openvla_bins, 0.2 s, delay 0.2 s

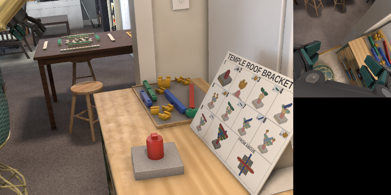R -473 -259 1358, 41 57 71, 87 -1 -49, 112. Camera 560, -7 -92 -38

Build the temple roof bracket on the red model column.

167 131 139 123 110 153 248
